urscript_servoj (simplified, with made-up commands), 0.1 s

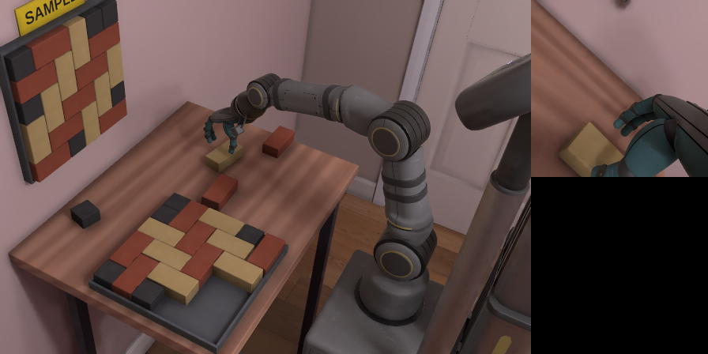R joints 1 9 -12 100 5 34 -5, 537 -87 57, 0 0 -100, 98 -18 0, 49, tips 13 9 105, 18 70 105, 4 70 105. Torso joints 358. Base. Camera -24 886 940, 31 -69 -66, -88 -47 7
servoj([0.0250, 0.1579, -0.2044, 1.7414, 0.0864, 0.5987, -0.0890])
rq_move(100)
set_thumb([0.013, 0.009, 0.105])
set_index([0.018, 0.070, 0.105])
set_middle([0.004, 0.070, 0.105])
set_torso([0.358])
set_base([0.000, 0.000, 0.0000])

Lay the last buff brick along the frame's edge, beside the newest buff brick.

servoj([0.0256, 0.1579, -0.2041, 1.7513, 0.0876, 0.5890, -0.0909])
set_index([0.018, 0.071, 0.105])
set_middle([0.004, 0.071, 0.105])
set_base([0.000, 0.000, 0.0001])
